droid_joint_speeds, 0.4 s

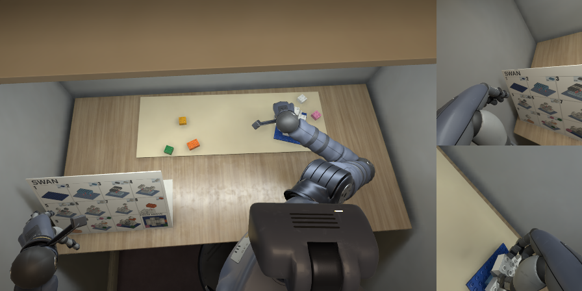R joints -27 41 23 137 11 -100 47, 313 -469 118, -16 -18 -97, 71 -70 1, 15, tips 15 26 124, 15 67 125, 6 45 63, -10 43 56, -22 42 51. L joints 61 64 -35 119 66 -94 41, 503 313 340, 0 0 -100, -100 0 0, 96, tips 15 12 123, 21 -106 124, 4 -106 125, -13 -107 122, -28 -104 102. Torso joints 734. Camera 167 85 1098, 24 -29 -93, -74 -68 2

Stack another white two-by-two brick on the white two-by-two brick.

[-0.24, -0.26, 0.31, 0.04, -0.16, -0.14, 0.17, 1.00, 0.000, 0.000, 0.000, 0.000, 0.000, 0.000, 0.000, 0.000, 0.000, 0.000, 0.000, 0.000, 0.000, 0.000, 0.000, 0.00, 0.00, 0.00, 0.00, 0.00, 0.00, 0.00, 0.00, 0.000, 0.000, 0.000, 0.000, 0.000, 0.000, 0.000, 0.000, 0.000, 0.000, 0.000, 0.000, 0.000, 0.000, 0.000, 0.000]
